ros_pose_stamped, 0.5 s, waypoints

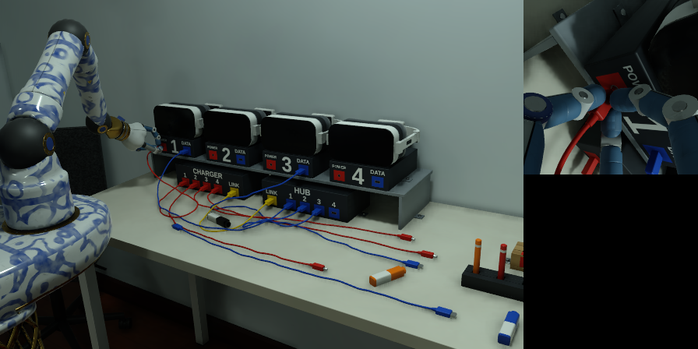R 668 275 133, 85 -1 -52, 26 -86 43, 7, tips 0 -13 145, 7 4 142, -11 7 146. Base. Camera -526 -1036 612, 76 56 -33, 58 -81 -6
pose: {position: {x: 0.6677, y: 0.2747, z: 0.1325}, orientation: {x: 0.843, y: 0.225, z: 0.470, w: 0.132}}
gripper: {position: 0.0073}
thumb: {thumb_x: 0.0000, thumb_y: -0.0134, thumb_z: 0.1454}
index: {index_x: 0.0071, index_y: 0.0041, index_z: 0.1425}
middle: {middle_x: -0.0114, middle_y: 0.0070, middle_z: 0.1455}
base: {forward: 0.0000, left: 0.0000, turn_left: 0.000}

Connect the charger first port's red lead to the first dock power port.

pose: {position: {x: 0.6762, y: 0.2724, z: 0.1312}, orientation: {x: 0.843, y: 0.225, z: 0.471, w: 0.133}}
gripper: {position: 0.0000}
thumb: {thumb_x: -0.0005, thumb_y: -0.0011, thumb_z: 0.1391}
index: {index_x: -0.0019, index_y: -0.0008, index_z: 0.1376}
middle: {middle_x: 0.0006, middle_y: -0.0055, middle_z: 0.1368}
base: {forward: 0.0001, left: 0.0000, turn_left: 0.000}
